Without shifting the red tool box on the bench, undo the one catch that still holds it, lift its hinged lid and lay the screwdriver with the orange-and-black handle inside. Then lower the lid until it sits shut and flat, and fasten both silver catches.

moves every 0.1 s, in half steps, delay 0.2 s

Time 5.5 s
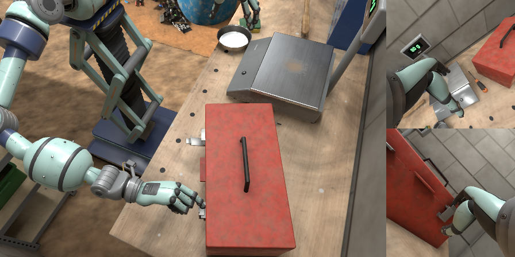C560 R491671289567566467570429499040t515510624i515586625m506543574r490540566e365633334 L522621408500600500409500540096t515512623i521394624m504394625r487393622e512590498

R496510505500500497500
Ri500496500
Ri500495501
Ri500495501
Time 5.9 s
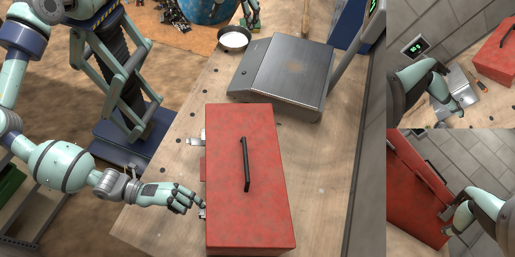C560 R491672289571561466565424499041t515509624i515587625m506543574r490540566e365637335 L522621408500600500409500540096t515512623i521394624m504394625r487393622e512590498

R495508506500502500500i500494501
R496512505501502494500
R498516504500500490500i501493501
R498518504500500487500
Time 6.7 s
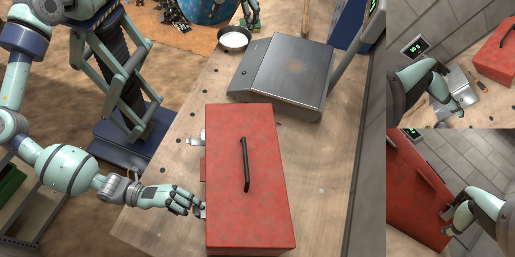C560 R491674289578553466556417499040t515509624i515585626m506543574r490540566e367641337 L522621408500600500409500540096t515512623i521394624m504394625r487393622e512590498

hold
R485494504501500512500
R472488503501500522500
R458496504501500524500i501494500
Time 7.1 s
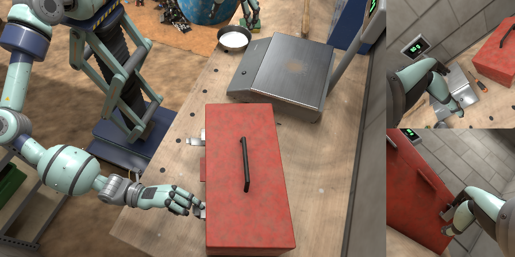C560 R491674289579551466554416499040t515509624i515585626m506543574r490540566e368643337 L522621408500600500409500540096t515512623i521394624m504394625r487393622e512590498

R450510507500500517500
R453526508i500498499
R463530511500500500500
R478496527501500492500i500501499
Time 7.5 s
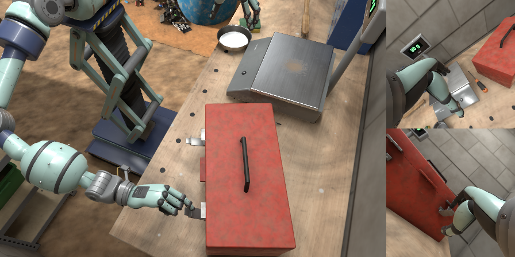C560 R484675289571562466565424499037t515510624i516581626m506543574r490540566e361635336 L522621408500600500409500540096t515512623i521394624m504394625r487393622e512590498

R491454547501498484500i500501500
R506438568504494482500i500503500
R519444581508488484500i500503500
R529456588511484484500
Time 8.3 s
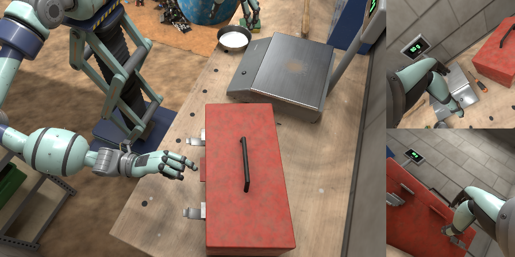C560 R489664313584550479551414499039t515510624i515584625m506543574r490540566e357635337 L522621408500600500409500540096t515512623i521394624m504394625r487393622e512590498

R543500527
R531494514
R518486507
R504478502500500500500
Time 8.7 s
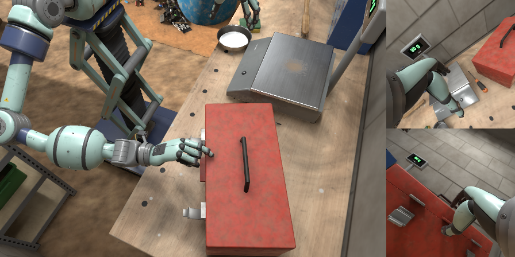C560 R500664320585549482550413499039t515510624i515584625m506543574r490540566e363647340 L522621408500600500409500540096t515512623i521394624m504394625r487393622e512590498

R498472504
R499470506
R504466505t499502500
R509466506499500498500t499503500
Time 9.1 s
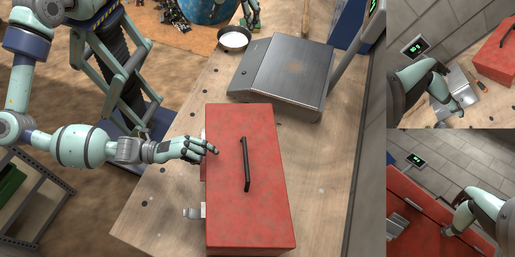C560 R502660320585549483550413499042t516507624i515584625m506543574r490540566e366650341 L522621408500600500409500540096t515512623i521394624m504394625r487393622e512590498

R515466506499500496500t499505500
R519466506500500490500t500506500
R519464506500500487500t500507500
R515456514500500480500
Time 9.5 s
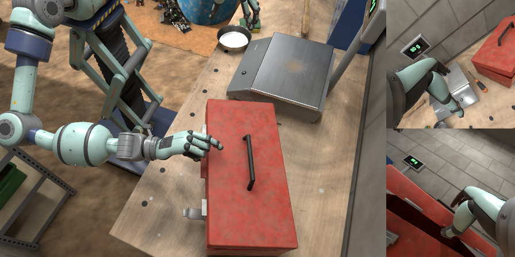C560 R505654320586548483548412499043t514506624i515584625m506543574r490540566e368653342 L522621408500600500409500540096t515512623i521394624m504394625r487393622e512590498

R512450526499500476500t500507501e541512501
R514448545500500477500t501507501e545536516
R515446556500500480500e553560533
R513452550501500484500t502505500e554556535
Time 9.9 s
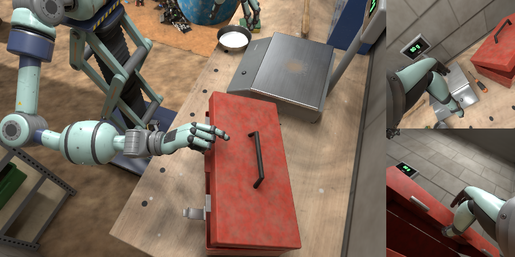C560 R509645323592535482535406500040t514508624i515584625m506543574r490540566e372653342 L522621408500600500409500540096t515512623i521394624m504394625r487393622e512590498

R512458536500500487500e548534521
R506472521e539510505
Rt502503500
hold
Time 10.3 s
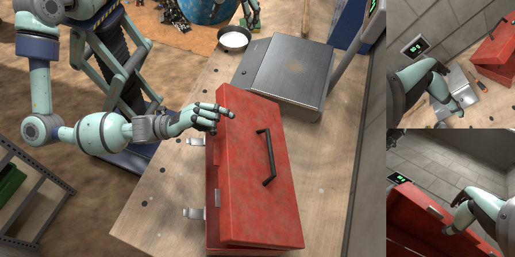C560 R513636331595525483525403500038t515511625i515584625m506543574r490540566e378664348 L522621408500600500409500540096t515512623i521394624m504394625r487393622e512590498

Rt502502500
R496494505499502498500t501500500i500497501
R504488505499502496500t500499500i500494501
R511480504501500492500i500491500
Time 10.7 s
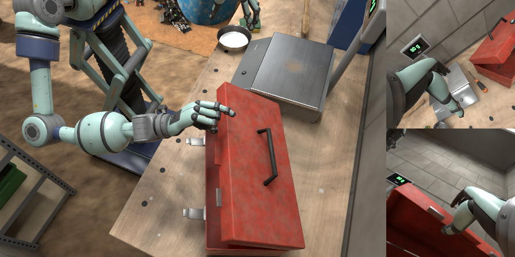C560 R513636331595524483525403500038t516510625i515584625m506543574r490540566e379664348 L522621408500600500409500540096t515512623i521394624m504394625r487393622e512590498

R514476502500500490500t500499500i500489500
R514474502500500490500i500489500
R517476502501500492500t500503500i500499500
R519476506500500493500t500509500i500498499m500500498r500500498
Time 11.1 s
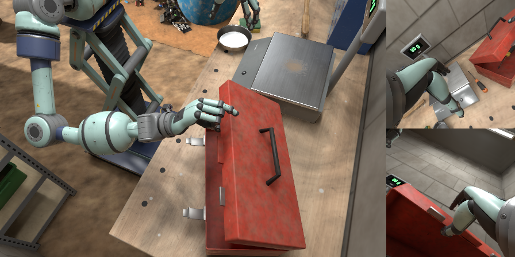C560 R516632331597519482519402500036t515507625i515573626m506543574r490540566e382663347 L522621408500600500409500540096t515512623i521394624m504394625r487393622e512590498

R521476504501500494500t501513500i501495498m500500497r500500497
R522478503499500496500t501513499i501492498m500500497r500500497
R522480503t501514498i501490498m500500497r500500497
R519480506t500512498i500491498m500500497r500500497
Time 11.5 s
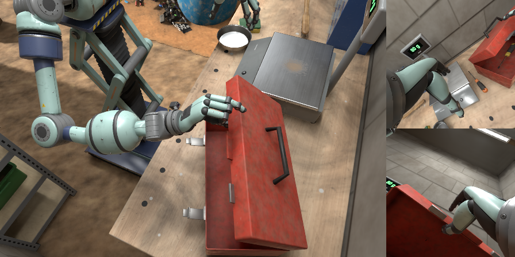C560 R521627331597514482514401500026t515514625i516567624m506543572r490540564e387662347 L522621408500600500409500540096t515512623i521394624m504394625r487393622e512590498

R511486504t500510499i500492499m500500497r500500497
Rt500508499i500494499m500500497r500501497
Rt500508499i500495500m500500497r500501497
Rt500509498i500495499m500500497r500501497
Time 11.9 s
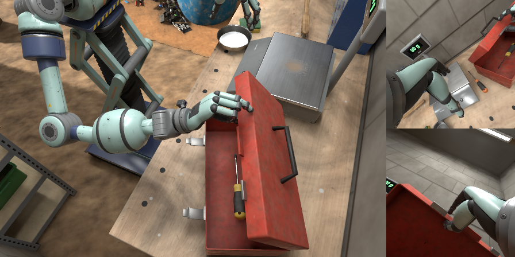C560 R525625331598513482514401500010t516525623i517557622m506543568r490540560e393662347 L522621408500600500409500540096t515512623i521394624m504394625r487393622e512590498

R494494505t500509498m500500497r500501498
R501494504t501510498i501495499m500501498
R507494502t500509499r500501499
R510494503i501494499m500501499r500501499
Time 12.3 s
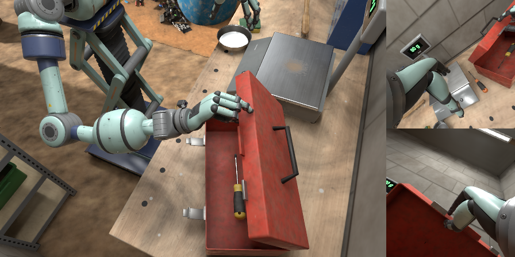C560 R525625331598513482513401500007t516527623i517554623m507543564r490542557e393662347 L522621408500600500409500540096t515512623i521394624m504394625r487393622e512590498

R512494503t500508499i501492498m500501499
R512494503t500509498i501491497
R512492503i501489496
Ri502489496
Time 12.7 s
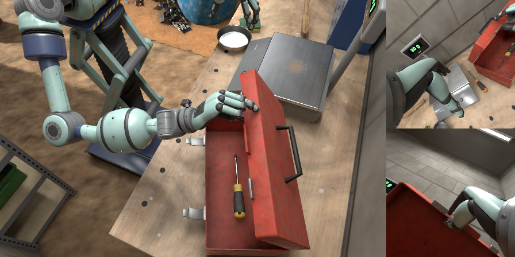C560 R528624331598512482513401500005t516530623i517554624m507545563r490543556e396661347 L522621408500600500409500540096t515512623i521394624m504394625r487393622e512590498

hold
hold
R498500504
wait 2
R522490503501500504500
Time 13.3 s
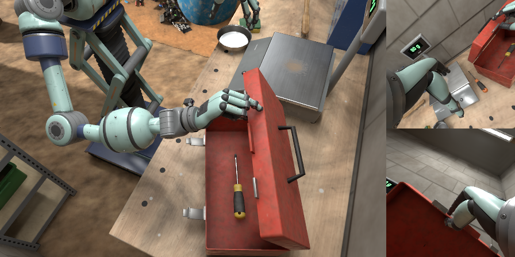C560 R530623331598513482513401500003t516531623i517554624m507545563r490543556e398661347 L522621408500600500409500540096t515512623i521394624m504394625r487393622e512590498

R548480504500500507500
R568476504500500513500t500506499i502488495
R578476506502500519500i502488495
R583480507501500524500i502488495
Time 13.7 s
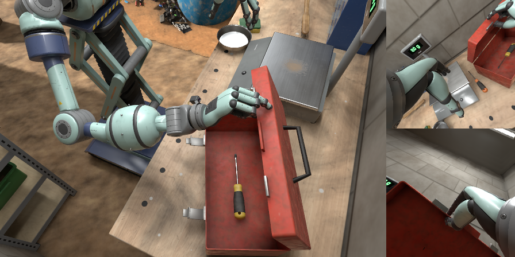C560 R536621331597515483516401500000t516534622i517553624m507545563r490543556e404660348 L522621408500600500409500540096t515512623i521394624m504394625r487393622e512590498

R580488507501500524500
R572496509500500523500
R559502508500500520500t500504499e574450519
R543504507499500516500i501489496e560452513
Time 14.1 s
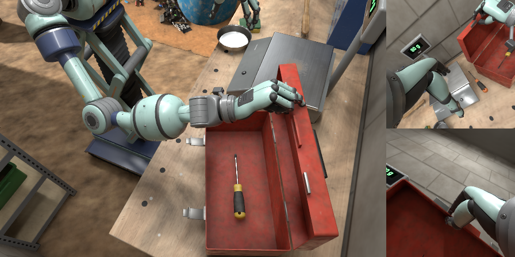C560 R554618330594530483531405500000t516535623i518551623m507545563r490543556e423658356 L522621408500600500409500540096t515512623i521394624m504394625r487393622e512590498

R530506510500500510500e541454501
R522506509e529456495
R514506509501500504500t501504499i502488495e525458493
R502502509e518470497
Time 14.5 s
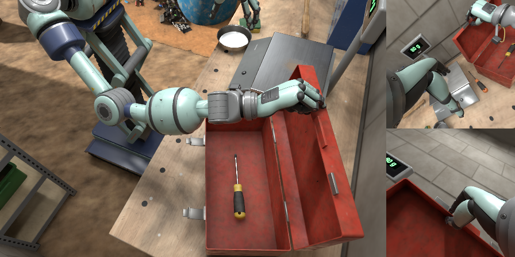C560 R565620331591539484539408500000t515535623i517550624m507545563r490543556e434651359 L522621408500600500409500540096t515512623i521394624m504394625r487393622e512590498

R492498509e513482500
Re510490503
hold
Rt501503499i502491496
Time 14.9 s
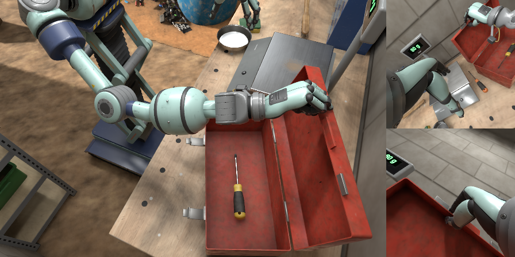C560 R568621330590540484540409500000t516535623i517550624m507545563r490543556e436646357 L522621408500600500409500540096t515512623i521394624m504394625r487393622e512590498

Rt500501500i500497499
R484498509t500499500i500501500
R486498508
R487494510500502500500t500498500i500500499
hold
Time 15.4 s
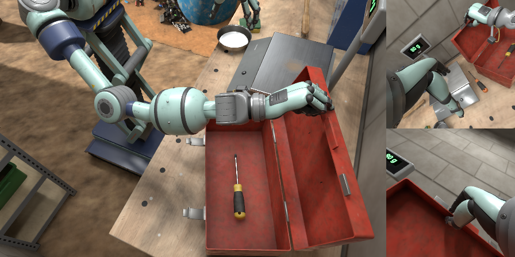C560 R568622330590540484541409500000t516535623i517553625m507545563r490543556e436646357 L522621408500600500409500540096t515512623i521394624m504394625r487393622e512590498

Rt500497500i500502499
R478488517t500492501i499510501m500499503r500499503
R470482520t499488501i498519501m500498504r500498506e503508508
R464478522501500502500t499486501i498519501m500499507r500497507e501514512
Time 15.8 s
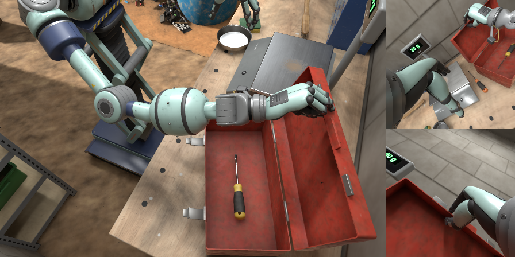C560 R568622330590540484541409500002t516532623i517554624m507545563r490543556e436645357 L522621408500600500409500540096t515512623i521394624m504394625r487393622e512590498

R461476522t499486501i499515501r500499506
R449476526500498503500t500488500i500510500m500500506r500500504
R433476528498494507500t500493500m500500505
R422498539492484516500t500498500
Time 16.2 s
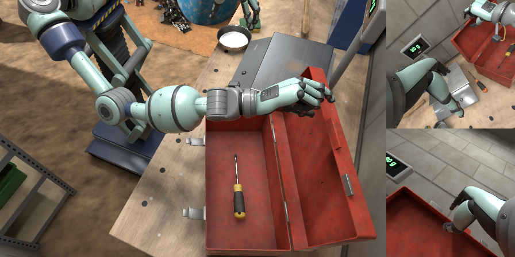C560 R562618331590541483542409499029t515516624i515576625m507544570r490540564e434651360 L522621408500600500409500540096t515512623i521394624m504394625r487393622e512590498

R419524552488472527500r500500501
R419546562487464535500t500502500
R424554565486462538500
R429560566485460539500
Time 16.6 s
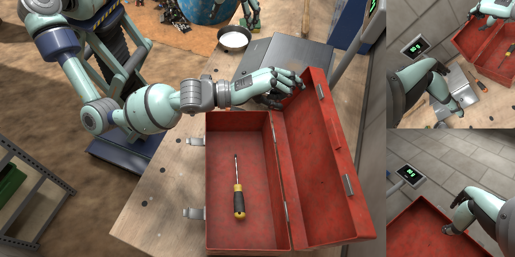C560 R546620340585553492553416512035t515512624i515580625m507544574r490540566e423656354 L522621408500600500409500540096t515512623i521394624m504394625r487393622e512590498

R437560565482460539500
R449560566478460537500
R462564566475462537500
R477566565473462533500
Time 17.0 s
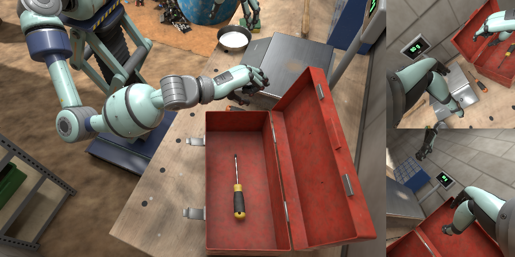C560 R532634354568574505567436538034t515513624i515580625m507544574r490540566e410651345 L522621408500600500409500540096t515512623i521394624m504394625r487393622e512590498

R491566564470464530500
R505568564466466528500
R517570565462466526500
R520568563464466525500
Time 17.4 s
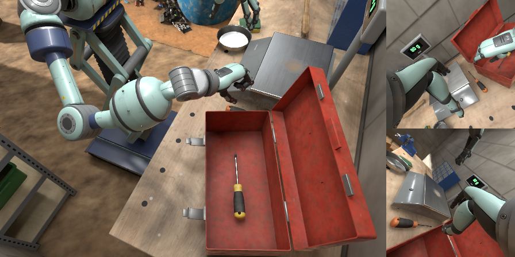C560 R528649368548588503564463567034t515513624i515580625m507544574r490540566e413648344 L522621408500600500409500540096t515512623i521394624m504394625r487393622e512590498

R520564560466468521500
R515550546472476516500
R511536534480484513500
R503516518489492506500
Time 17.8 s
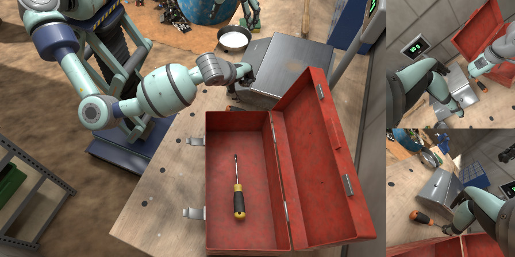C560 R532664380533594488549493587034t515513624i515580625m507544574r490540566e427645350 L522621408500600500409500540096t515512623i521394624m504394625r487393622e512590498

hold
hold
hold
hold
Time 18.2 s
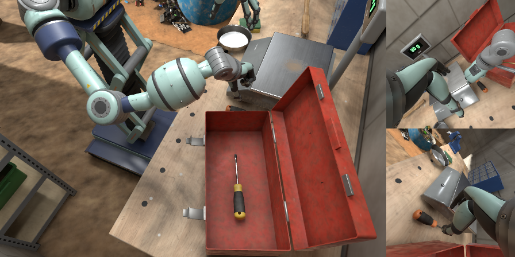C560 R533667383530594483545501589034t515513624i515580625m507544574r490540566e432644353 L522621408500600500409500540096t515512623i521394624m504394625r487393622e512590498

hold
R497498500
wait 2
R497498502
hold
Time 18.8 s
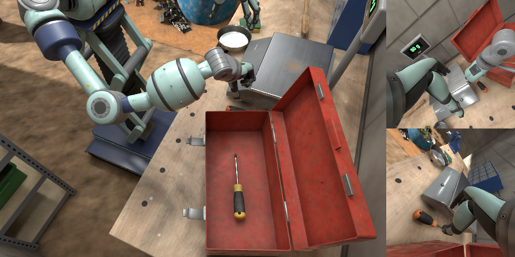C560 R534667383530594484545501589034t515513624i515580625m507544574r490540566e432644353 L522621408500600500409500540096t515512623i521394624m504394625r487393622e512590498

R497510502501500502500
R494534502502500506500
R493558500504500509500
R492568499504502509500
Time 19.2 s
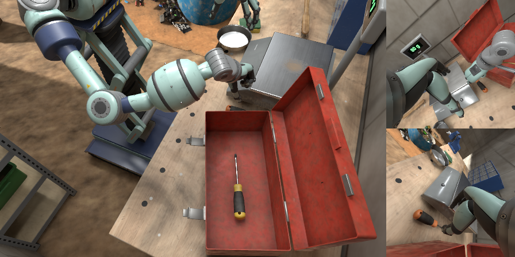C560 R533669383530594484545501589034t515513624i515580625m507544574r490540566e432644353 L522621408500600500409500540096t515512623i521394624m504394625r487393622e512590498

R494568499504502509500
R500566500504502509500
R504560499504502509500
R506552498503500508500
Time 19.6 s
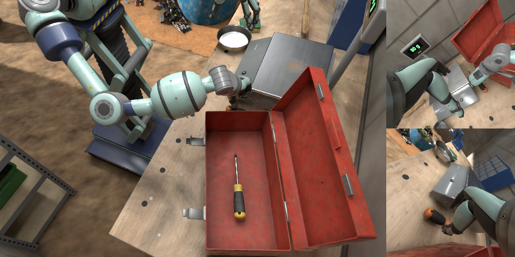C560 R533683382522597487546501589034t515513624i515580625m507544574r490540566e432649355 L522621408500600500409500540096t515512623i521394624m504394625r487393622e512590498

R506540498502500503500
R504530499
R500520500
R497508500
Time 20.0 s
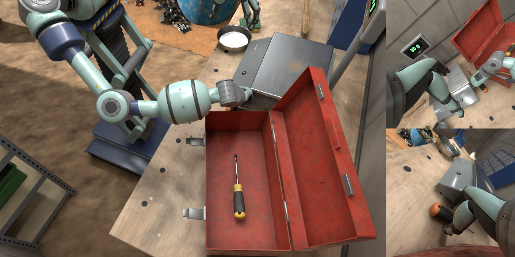C560 R535694382518598490546501589034t515513624i515580625m507544574r490540566e434652359 L522621408500600500409500540096t515512623i521394624m504394625r487393622e512590498

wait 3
Rt500501500i500499500
Rt500505500i500495500
hold
Rt500504500i500495500
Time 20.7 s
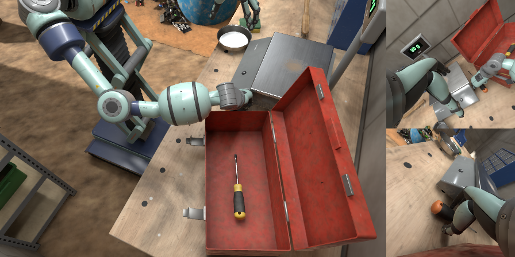C560 R535697382518598490546501589034t515513624i515580625m507544574r490540566e434653360 L522621408500600500409500540096t515512623i521394624m504394625r487393622e512590498

Rt500504500i500496500
Ri500496500
Rt500504500i500496500
Rt500504500i500496500
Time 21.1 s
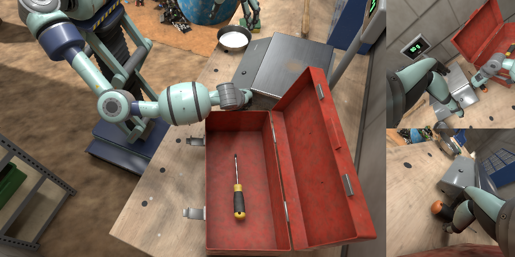C560 R535696382518598490546501589025t515518624i515574625m507544574r490540566e435652360 L522621408500600500409500540096t515512623i521394624m504394625r487393622e512590498

Rt500504500i500496500
Rt500504500i500496500
Rt500504500i500496500
hold
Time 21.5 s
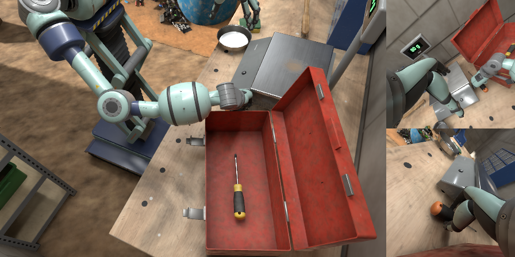C560 R535696382518598490546501589018t515523624i515569625m507544574r490540566e435652360 L522621408500600500409500540096t515512623i521394624m504394625r487393622e512590498

Rt501514497i502486496m500500498r500500498
Rt503524493i504476492m500500497r500500497
Rt503527491i504474490m500500497r500500497
Rt503528490i504473490m500500497r500500497
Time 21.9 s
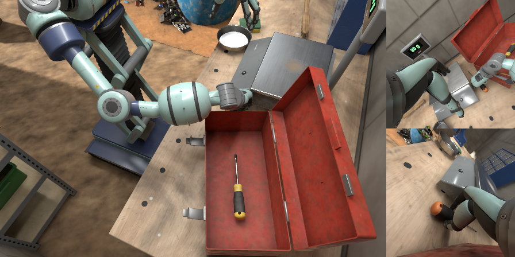C560 R535696382518598490546501589015t515525624i515567625m507544573r490540565e435652360 L522621408500600500409500540096t515512623i521394624m504394625r487393622e512590498

Rm500500497r500500497
Rm500500497
Rt502527491m500500497r500501497
hold
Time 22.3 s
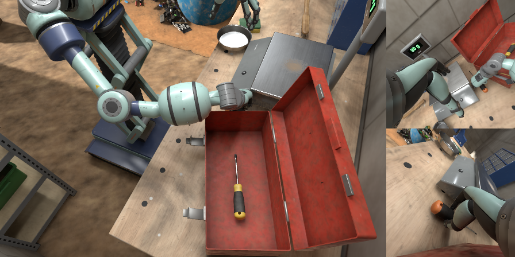C560 R535696382518598490546501589014t516526624i515567625m507544569r490541561e435652360 L522621408500600500409500540096t515512623i521394624m504394625r487393622e512590498

Rm500500497r500501497
hold
Rm500500497r500501498
hold
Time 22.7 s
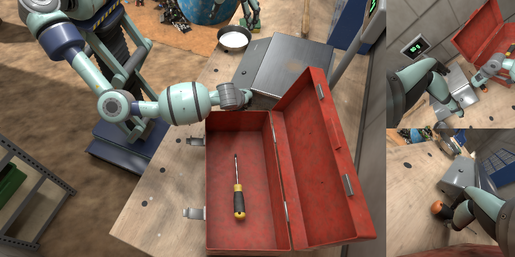C560 R535696382518598490546501589014t516526624i515567625m507544566r490542558e435652360 L522621408500600500409500540096t515512623i521394624m504394625r487393622e512590498

hold
R489472506t501527491m500501499r500501499
R479448508
R472430509
R466422511
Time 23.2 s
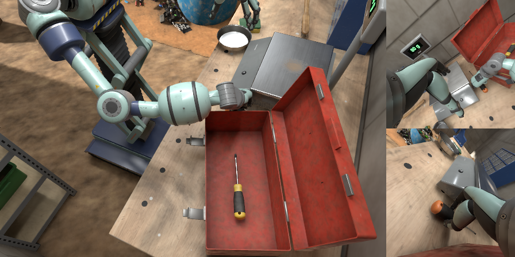C560 R534695382518598490546501589014t516526624i515567625m507544563r490543556e434652360 L522621408500600500409500540096t515512623i521394624m504394625r487393622e512590498

R457406510498500497500
R451394505497502492500
R449388489497510490500
R452394473498520491500
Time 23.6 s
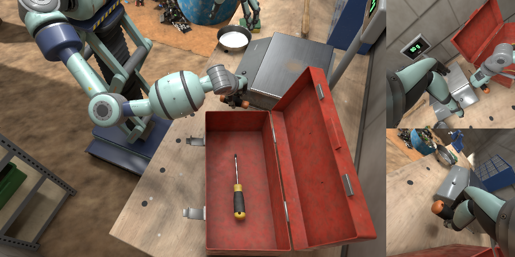C560 R528679384519597489546501589014t515526624i515567625m507545563r490543555e430649354 L522621408500600500409500540096t515512623i521394624m504394625r487393622e512590498

R470418447501534494500
R491454429503548498500
R506478418506556498500
R512488416506556498500e497488492
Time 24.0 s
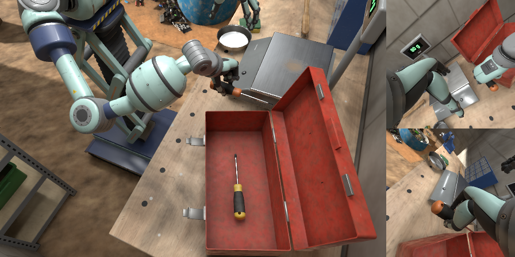C560 R519658378523596484558499581014t515526624i515566625m507545563r490543555e422643346 L522621408500600500409500540096t515512623i521394624m504394625r487393622e512590498

R512494416506554498500
R512494416505556496500
R515496414506556498500
R523502418506552498500
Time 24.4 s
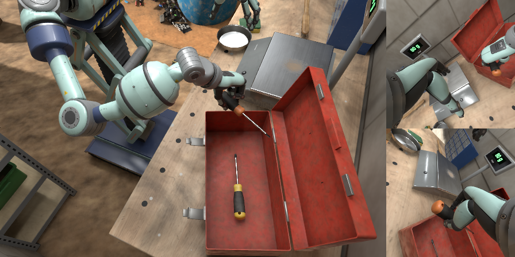C560 R522655360517597481585496552014t515526624i515566625m507545563r490543555e418640342 L522621408500600500409500540096t515512623i521394624m504394625r487393622e512590498

R536518425509544498500
R549532435510534500500
R543534455508522501500
R532526473507512500500
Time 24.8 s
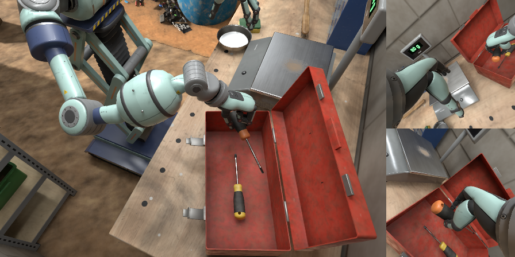C560 R527657342510598482598493516014t515526624i515566625m507545563r490543555e420639343 L522621408500600500409500540096t515512623i521394624m504394625r487393622e512590498

R514514489
hold
hold
hold
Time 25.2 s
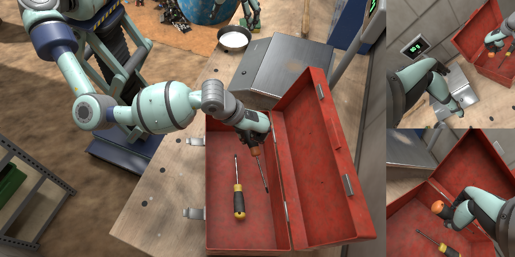C560 R535663335507599487600493505014t515526624i515566625m507545563r490543555e426639346 L522621408500600500409500540096t515512623i521394624m504394625r487393622e512590498

R500524503499494498500
R505552504500490500500
R505572504500490500500
R504572505499494498500
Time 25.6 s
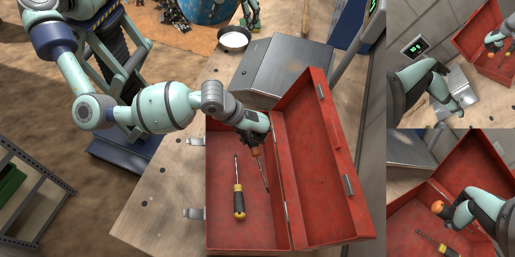C560 R535664335508599486600493506014t515526624i515566625m507545563r490543555e426640347 L522621408500600500409500540096t515512623i521394624m504394625r487393622e512590498

R501576504
R500574503500498500500
R500562503
R500550503
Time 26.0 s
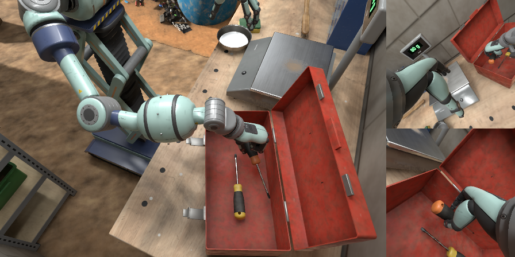C560 R537681335509599487599493511014t515526624i515566625m507545563r490543555e426646350 L522621408500600500409500540096t515512623i521394624m504394625r487393622e512590498

R497534502
R495522504
R495518504
R495514504
